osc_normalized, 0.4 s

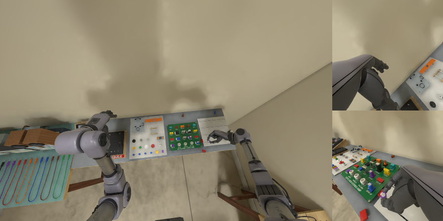R 348 -355 68, -32 56 -76, 92 37 -12, 3, tips 14 33 124, 21 57 125, 5 45 63, -12 43 56, -28 41 51. L 427 265 373, 7 6 -100, -99 15 -6, 96, tips 15 12 123, 26 -105 124, 5 -106 125, -16 -106 122, -40 -102 103. Base. Head -6 64. Camera 221 -6 930, 43 -4 -90, -10 -100 0

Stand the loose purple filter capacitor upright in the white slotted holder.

[0.000, -0.003, -0.130, 0.000, 0.000, 0.000, 1.00, 0.000, 0.000, 0.000, 0.000, 0.000, 0.000, 0.000, 0.000, 0.000, 0.000, 0.000, 0.000, 0.000, 0.000, 0.000, 0.000, 0.000, 0.000, 0.000, 0.000, 0.000, -1.00, 0.000, 0.000, 0.000, 0.000, 0.000, 0.000, 0.000, 0.000, 0.000, 0.000, 0.000, 0.000, 0.000, 0.000, 0.000, 0.000, 0.000, 0.000, 0.000, 0.000]
